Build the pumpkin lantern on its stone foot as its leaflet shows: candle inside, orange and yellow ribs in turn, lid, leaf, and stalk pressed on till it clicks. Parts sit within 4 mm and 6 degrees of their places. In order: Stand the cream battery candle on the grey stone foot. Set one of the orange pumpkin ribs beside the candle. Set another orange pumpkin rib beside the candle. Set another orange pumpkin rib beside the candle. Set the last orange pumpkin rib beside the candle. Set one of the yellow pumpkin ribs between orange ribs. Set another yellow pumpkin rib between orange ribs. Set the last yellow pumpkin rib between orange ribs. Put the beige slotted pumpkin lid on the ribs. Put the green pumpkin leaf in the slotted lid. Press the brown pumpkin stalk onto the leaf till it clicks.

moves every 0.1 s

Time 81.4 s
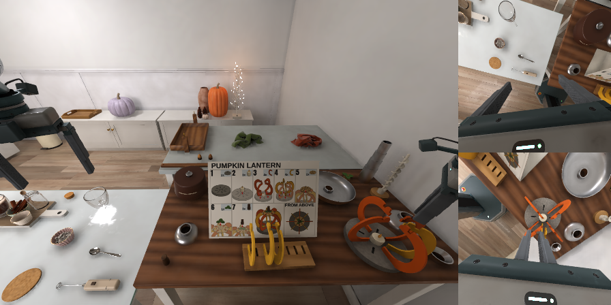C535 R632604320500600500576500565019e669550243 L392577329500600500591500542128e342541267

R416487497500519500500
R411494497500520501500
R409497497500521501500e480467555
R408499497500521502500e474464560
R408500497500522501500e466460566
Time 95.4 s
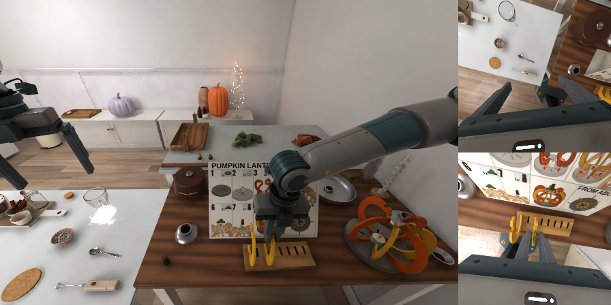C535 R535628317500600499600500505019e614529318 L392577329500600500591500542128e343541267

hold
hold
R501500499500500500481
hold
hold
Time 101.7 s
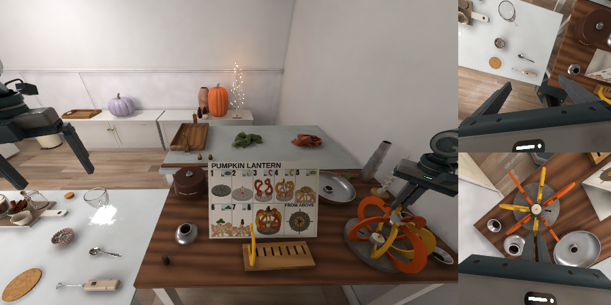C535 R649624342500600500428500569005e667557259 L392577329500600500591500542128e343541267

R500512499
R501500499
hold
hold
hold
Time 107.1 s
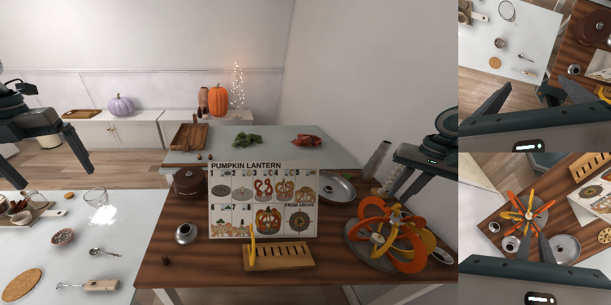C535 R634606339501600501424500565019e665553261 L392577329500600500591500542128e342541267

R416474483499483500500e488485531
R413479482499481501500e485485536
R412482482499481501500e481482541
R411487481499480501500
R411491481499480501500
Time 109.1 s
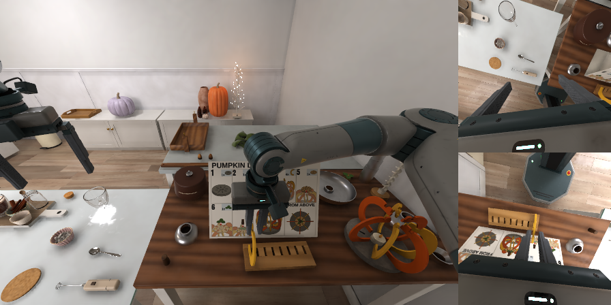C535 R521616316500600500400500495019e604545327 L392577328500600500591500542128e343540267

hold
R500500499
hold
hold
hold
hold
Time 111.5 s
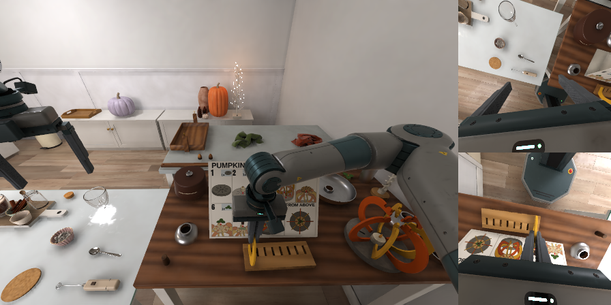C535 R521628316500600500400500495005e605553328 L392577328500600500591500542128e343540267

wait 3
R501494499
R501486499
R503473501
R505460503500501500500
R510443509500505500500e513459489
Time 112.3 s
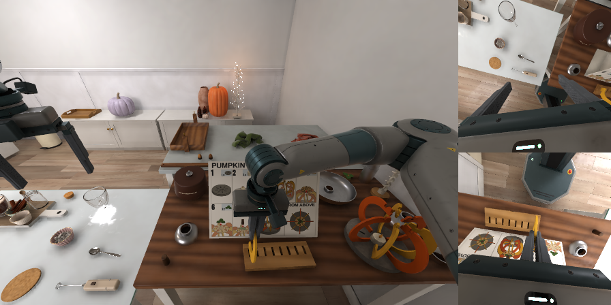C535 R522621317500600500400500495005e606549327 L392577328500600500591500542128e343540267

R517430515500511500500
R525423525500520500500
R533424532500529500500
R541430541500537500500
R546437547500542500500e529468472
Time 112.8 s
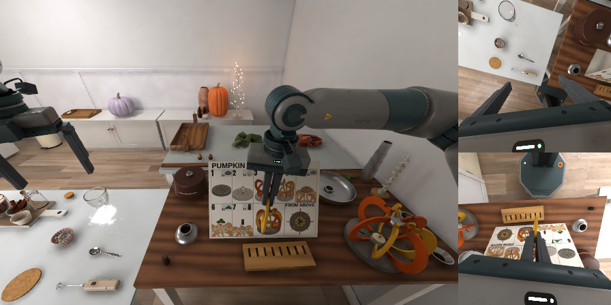C535 R531593327500600500403500524005e616532319 L392577329500600500591500542128e343541267

R551445552500545500500e527473473
R555451554500546499500
R561459552500546499500
R566466548501545499500
R571477539501544499500
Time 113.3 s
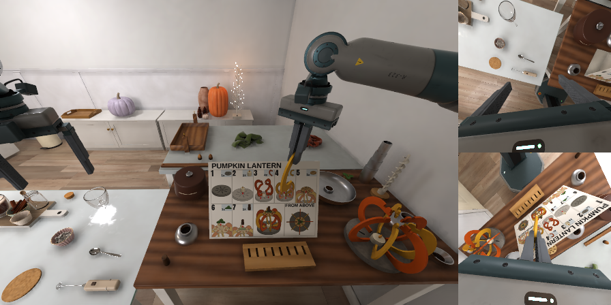C535 R553575348500600499435501576005e626524309 L392577329500600500591500542128e343541267

R576487530501543499500e529499474
R579499518501543499500
R581509507501543499500
R582520494501544499500
R582529484500545499500
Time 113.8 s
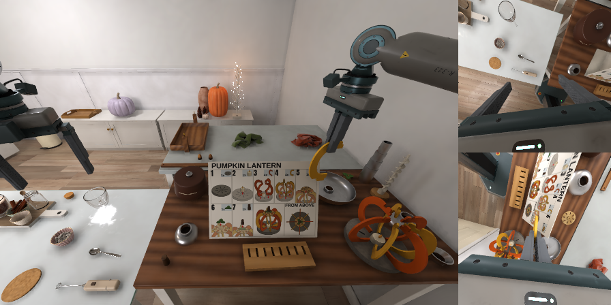C535 R583574356500600500490500599005e640526296 L392577328500600500591500542128e343541267

R580538477500546499500e545525451
R577544473500546499500
R571551472500544500500
R566556472500541500500
R558564475500534500500
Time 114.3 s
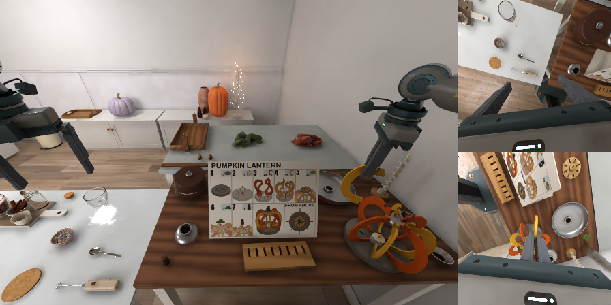C535 R613592347500600500550500587005e657538276 L392577329500600500591500542128e342541267

R550569479500526499500
R536568484500516499500e515529474
R524561489e509522484
R512546494e505514491
R506532496
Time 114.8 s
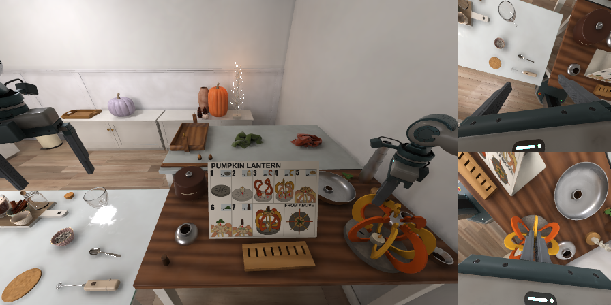C535 R627617341500600499569500572005e664550265 L392577329500600500591500542128e342541267

R502517498
hold
hold
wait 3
R499499499
hold
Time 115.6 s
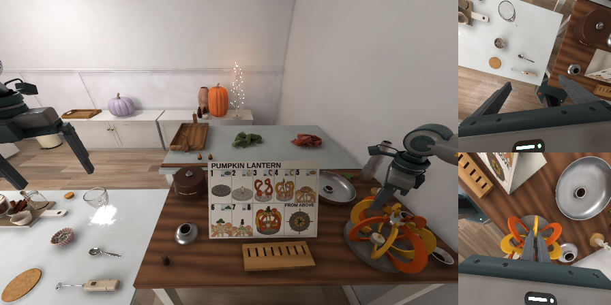C535 R628622341500600500569500573005e664551264 L392577329500600500591500542128e342541267

R498499499
hold
hold
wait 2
R500500499500501500500
R500502500
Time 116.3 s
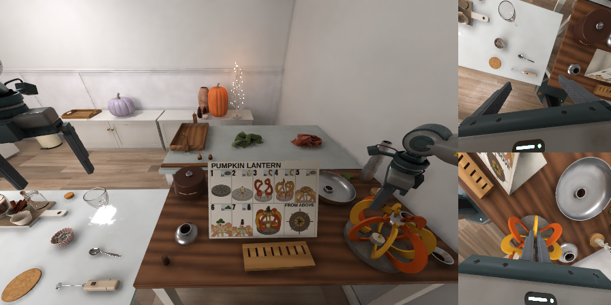C535 R627622341500600500569500572005e664551265 L392577329500600500591500542128e342541267

R500504500
R500505500
R500504499
R500504499
R500503499
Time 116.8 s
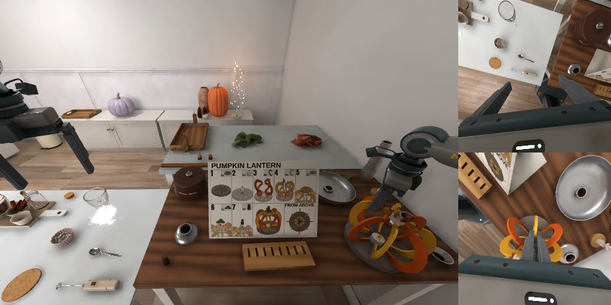C535 R627624341501600500569500572005e664551265 L392577329500600500591500542128e342541267

R500503499
R500503499
R500505499
R500506499
R500507499
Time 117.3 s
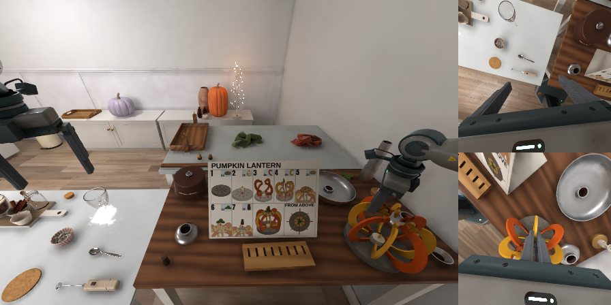C535 R627626341500600500569500572005e664552265 L392577329500600500591500542128e342541267

R500506499
hold
R500502499
hold
hold
R500501499500501500523
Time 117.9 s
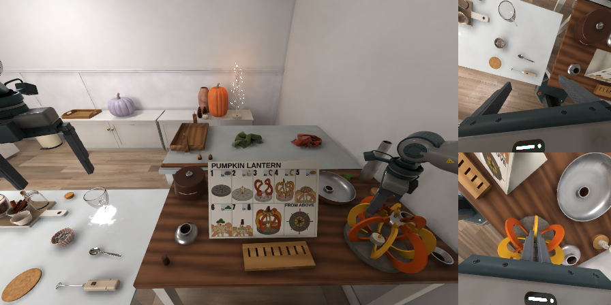C535 R628627342500600500569500572005e664553265 L392577329500600500591500542128e342541267

hold
R500500499
hold
R500495499
R500489499
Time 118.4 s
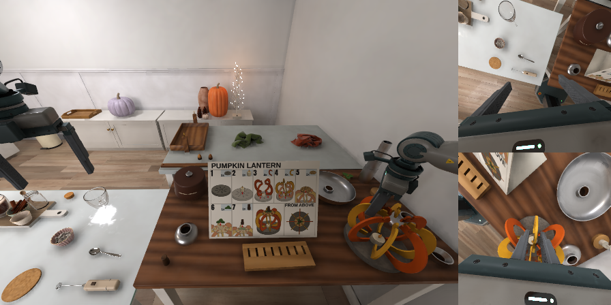C535 R627627341501600500570500571028e664553265 L392577329500600500591500542128e342541267

R500479500
R499468502
R499462506500501500500
R498460509500502500500
R499463513500504500528e493485514
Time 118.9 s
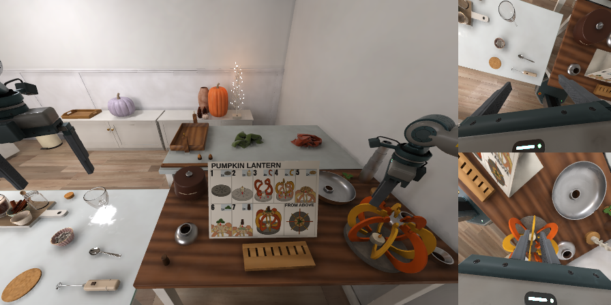C535 R627615344500600500571500571028e663549266 L392577329500600500591500542128e342541267

R498467517500504500500e491484518
R498472521500504500500e489483521
R497477525500504500500e488486523
R498482529500504500500
R497486532500504500500
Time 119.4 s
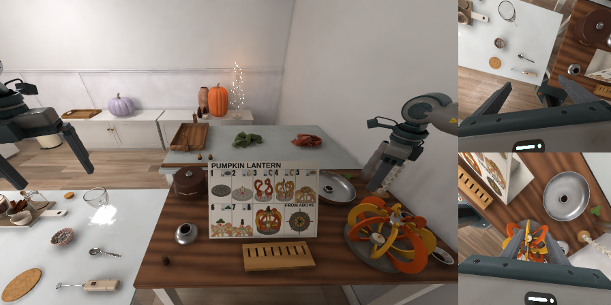C535 R626605353500600500575500566056e660544274 L392577329500600500591500542128e342541267

R497491531500503500500
R497495526
R498498518
R499498510501501500500
R500499503
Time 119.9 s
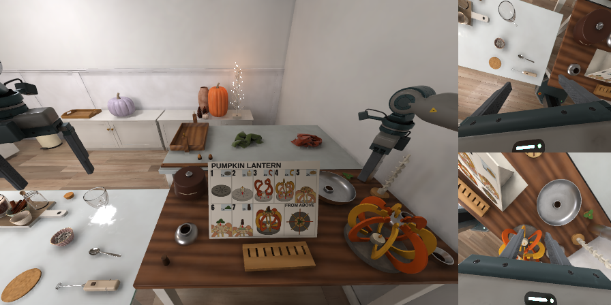C535 R625603362500600499576501564056e655542282 L392577328500600500591500542128e342541267

R501499500
hold
hold
B501500501
B508498507
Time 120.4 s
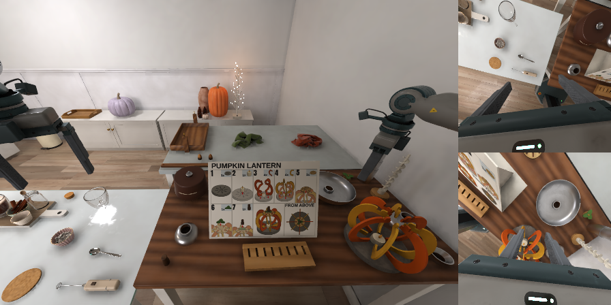C535 R625603362500600500577500564056e655542282 L392577329500600500591500542128e342541267

B520496519
B533493532
B543492541
B547491545
B546492543
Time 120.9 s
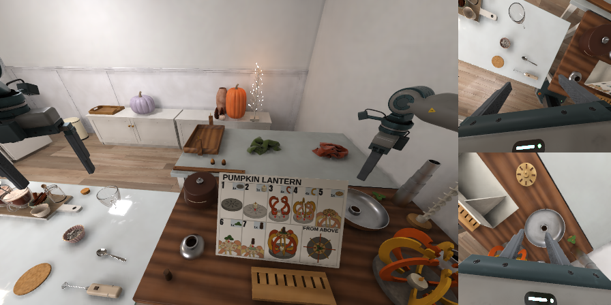C535 R625604363500600499577501564056e654542277 L392577329499600500591501542128e342540267

B537493536
B525495524
B510498511
hold
hold
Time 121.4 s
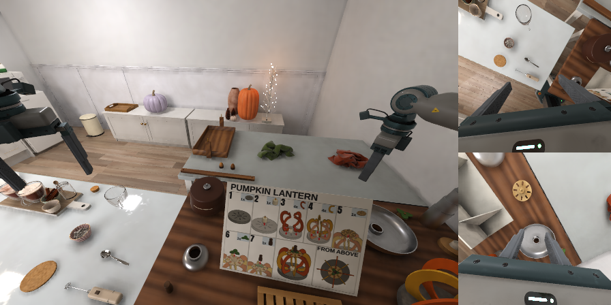C535 R625603361500600500577500564056e655542282 L392577328500600500591500542128e342541266

hold
hold
hold
hold
hold
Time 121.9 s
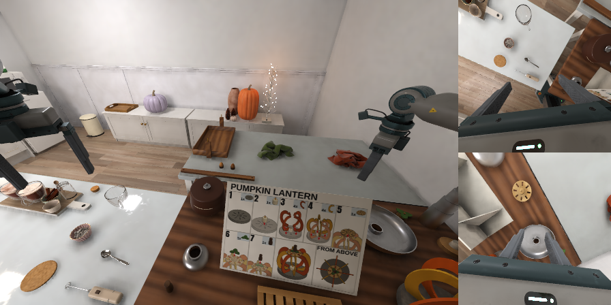C535 R625604362500600500577500564056e655542282 L392577328500600500591500542128e342541266

hold
hold
hold
hold
hold
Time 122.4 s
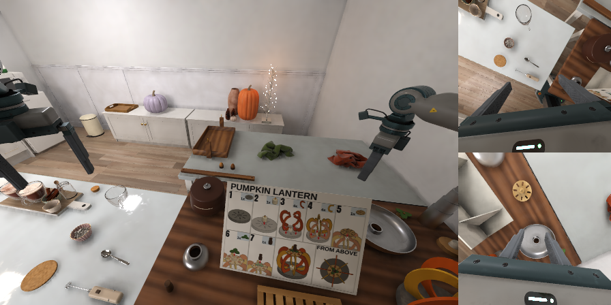C535 R625603362500600500577500564056e655542282 L392577329500600500591500542128e342541267

R494503500
R486508503
R472520508
R459531513
R447542517
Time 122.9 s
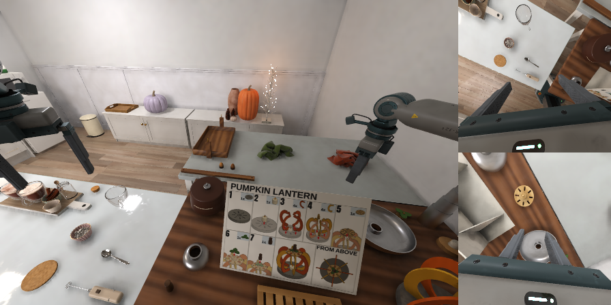C535 R616610365500600500577500564056e652543287 L392577329500600500591500542128e342541267

R441548518
R442552518501499500500e473517539
R447552516e474518535
R455551513e475520532
R463550510e478522527
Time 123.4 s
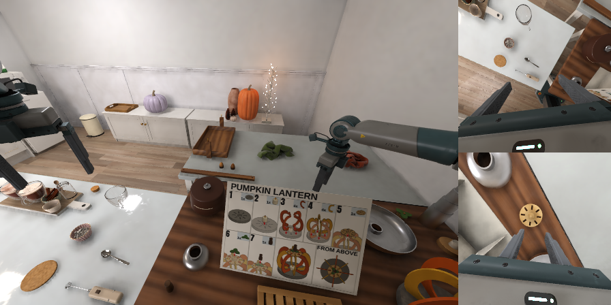C535 R595631372501600500576500565056e643550301 L392577328500600500591500542128e343541267

R471548508
R479546505
R487538503
R493528501
R498516500
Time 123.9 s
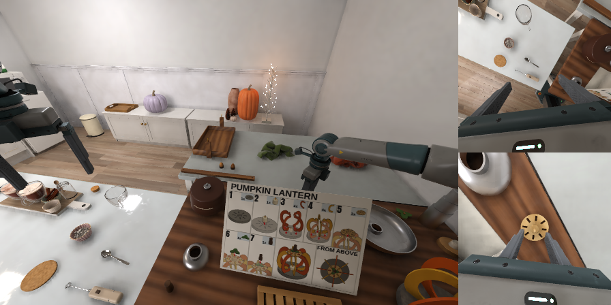C535 R588647374500600500576500565056e637558307 L392577328500600500591500542128e343541266

hold
hold
hold
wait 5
R501505499
R501512499
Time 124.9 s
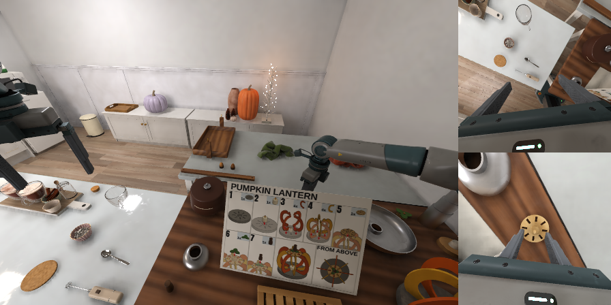C535 R588649374500600500576500565056e637559307 L392577328500600500591500542128e343541267

R501521499
R501525499
R501524499
R501520499
R501512499
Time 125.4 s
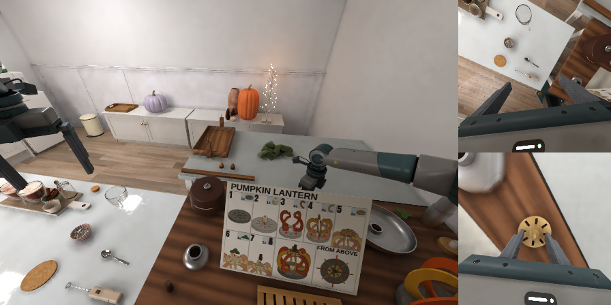C535 R588658374500600500576500565056e636564308 L392577328500600500591500542128e342541266

hold
hold
R501500498
R501500498500499500460
R501500498500499500460
R501499499500500500460
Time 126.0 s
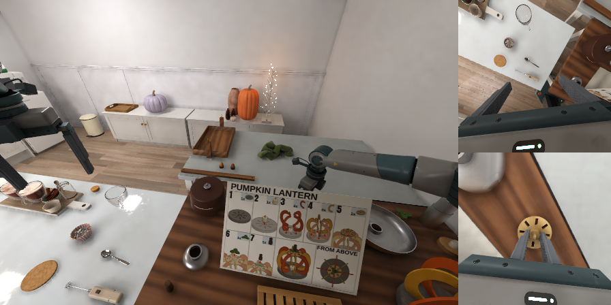C535 R588659374500600500576500565026e636565308 L392577328500600500591500542128e343541266

R501499499500500500490
R501499499500500500490
R500499499500500500490
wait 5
R501494499
R501487499
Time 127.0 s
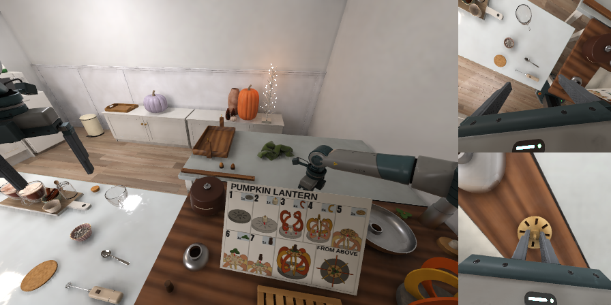C535 R588658374500600500576500565026e636565308 L392577328500600500591500542128e342541266

R502475498
R504464495e506481496
R510449490e512472488
R516438484
R525433476500501501500
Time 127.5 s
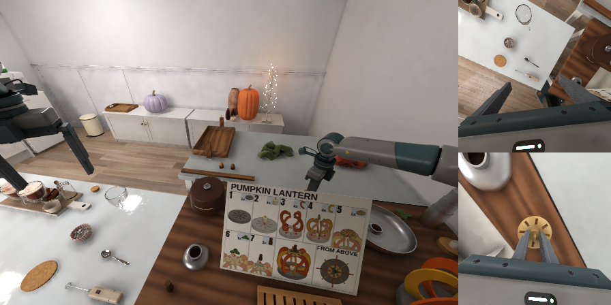C535 R592641371500600501576499565026e640557304 L392577328500600500591500542128e343541266

R533433469
R542438461499502500500
R549444454499502500500
R554452448499503500500
R556458444e535490437
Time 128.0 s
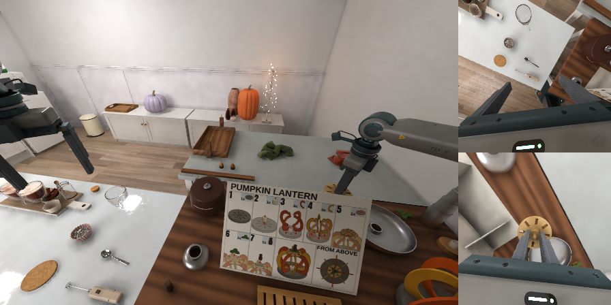C535 R609618355500600501578500563026e654548286 L392577328500600500591500542128e342541267

R556464439499502500500
R555468436499502500500
R551474430499502500500
R547479426499503500500
R542486421
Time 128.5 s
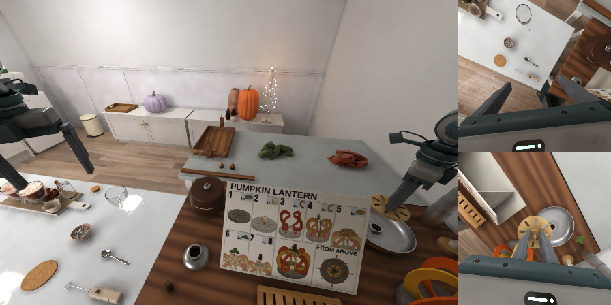C535 R629607330499600502580500561026e667549256 L392577329500600500591500542128e342541267

R537492418499503500500
R531499415
R527504414498502500500
R523509414498502500500e496536420
R520512417
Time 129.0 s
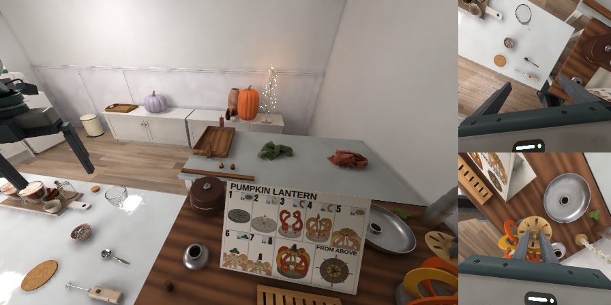C535 R642607297500600501581500558026e670561223 L392577329500600500591500542128e342541267

R517515426
R513517438e485520436
R509516456e487507453
R506514473e491498468
R503509486
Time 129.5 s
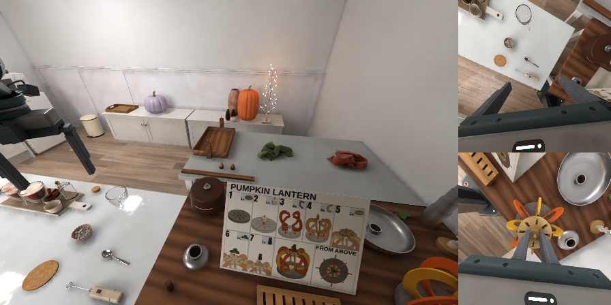C535 R646615277499600500582500558026e665570199 L392578329500600500591500542128e342541268

hold
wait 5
R499500499
hold
hold
R500500500
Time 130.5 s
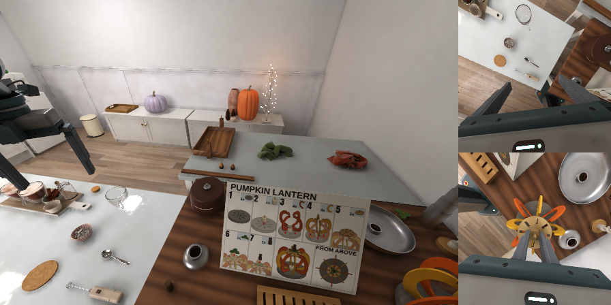C535 R646615276499600500582501558026e665570197 L392578329500600500591500542128e342541267

R501502501
R502503503
R502504502
R501504501
R500504500
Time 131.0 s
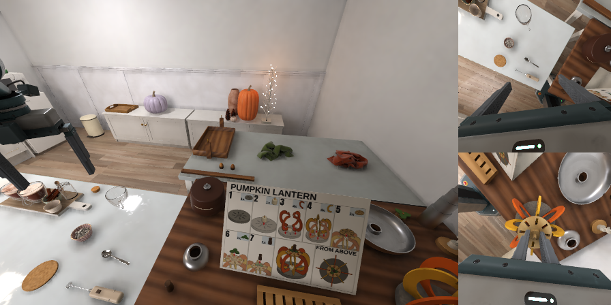C535 R647617277499600500582501558026e665569197 L392578329500600500591500542128e342541267

R500503499
R500503499
R500503499
R500504499
R500505499
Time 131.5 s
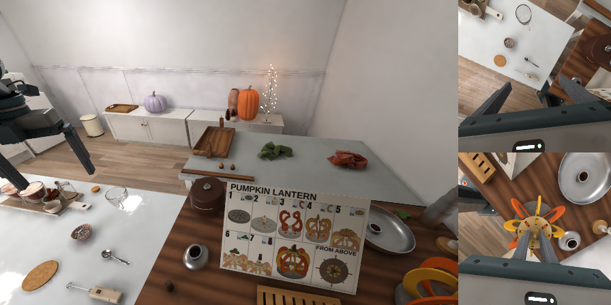C535 R647618278499600500582501558026e665569197 L392578329500600500591500542128e342541267

R500506499
R499506499
R499505499
hold
R500503499500500500500
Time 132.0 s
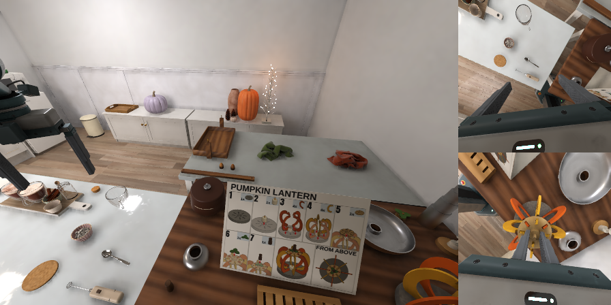C535 R647620278500600500582500558026e665569196 L392578329500600500591500542128e343541268

hold
hold
hold
R500500499
hold
hold
hold
R500499499
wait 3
R500500499500500500516
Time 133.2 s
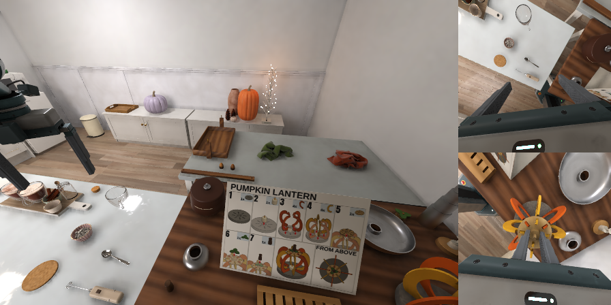C535 R647620277500600500582500558026e665569196 L392578329500600500591500542128e342541268

hold
hold
hold
R500497499
R500492500
R502483503
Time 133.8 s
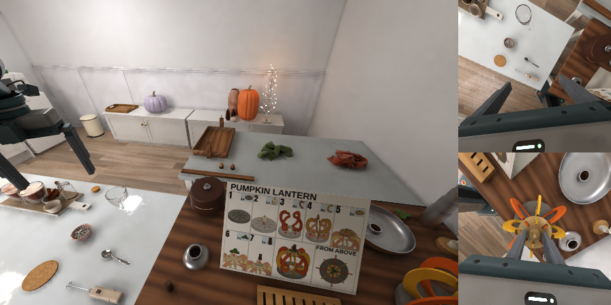C535 R647620277500600500582500558042e665569196 L392578329500600500591500542128e342541267

R506467512e507488517
R513453524500499500500e511482532
R521446541499498499500
R529447556498496499530
R536455568497495498500
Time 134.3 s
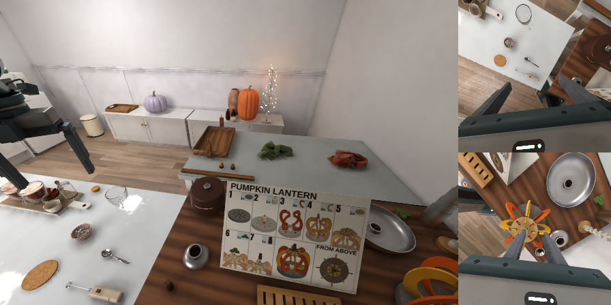C535 R653602289500600499581500559063e669562210 L392577329500600500591500542128e342541268

R540464575497494497500
R542475579497494497500e501477585
R543485580497493496500e496476583
R545496581497493496500e491478582
R545507580498493495500e487485580
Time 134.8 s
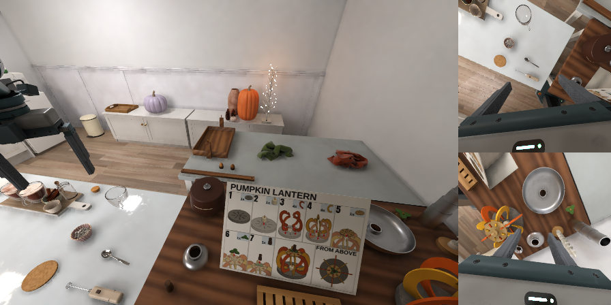C535 R669593320502600494575502566072e669554243 L392578329499600500591500542128e342541267

R543518576498494495500e483491577
R539528571499494495500e480495572
R535540561499494495500
R531550552499494495500
R526561542499495496500
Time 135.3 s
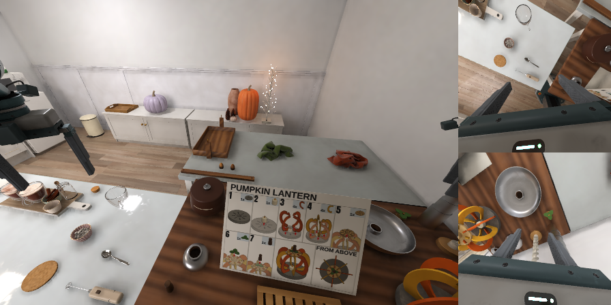C535 R684605347506599491570502572072e662552271 L392578329500600500591500542128e342541267

R521573534499495496500
R516582525
R512587517
R508581509
R505571504
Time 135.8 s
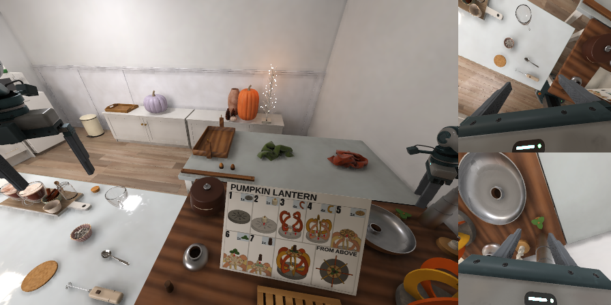C535 R690636358509599490567501575072e655564284 L392578328500600500591500542128e342541266

R502552500
R501535499
R500518499
hold
hold
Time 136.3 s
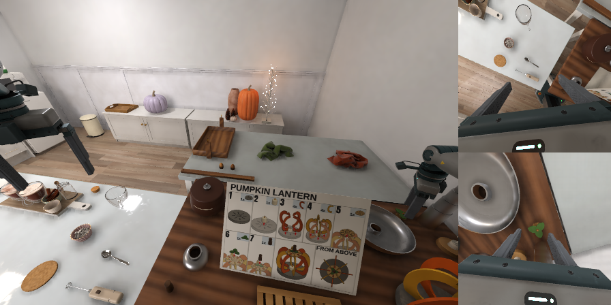C535 R690651359510599491566500575072e654570286 L392578328500600500591500542128e342541266

hold
R500501499
R500508499
R500517500
R500523500
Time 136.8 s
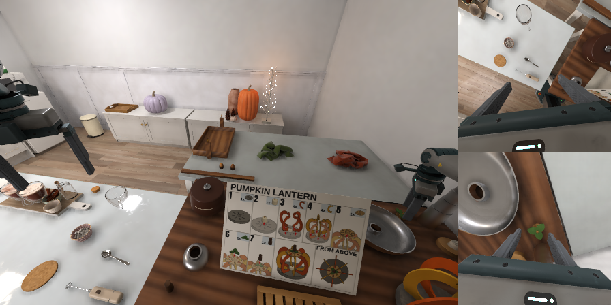C535 R691654359510599491566500575072e653571287 L392578329500600500591500542128e342541267

R500523500
R500517499
hold
hold
hold
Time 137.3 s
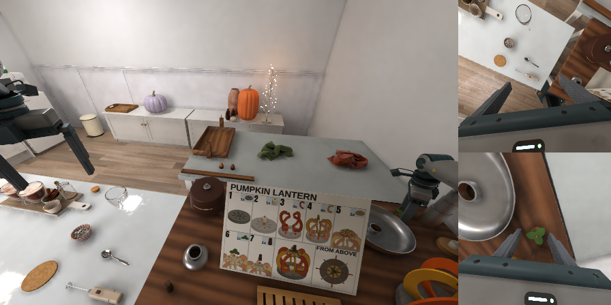C535 R691659359510599491566500575072e652575288 L392578328500600500591500542128e342541267

R499499499500500500460
R500499499500500500460
R500499499500500500460
R500499499500500500490
R499499499500500500490
R499499499500500500490
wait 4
R500493499
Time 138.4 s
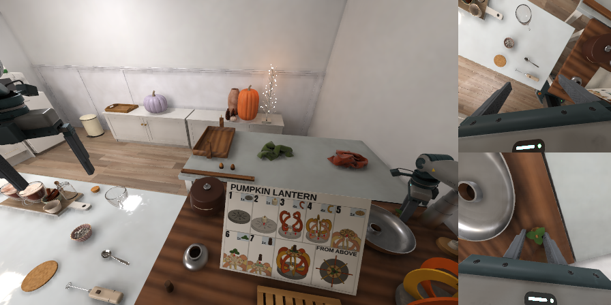C535 R691659359510599491566500575047e652575288 L392578329500600500591500542128e342541267

R499485498
R499471497
R497458494
R494442487
R489431479
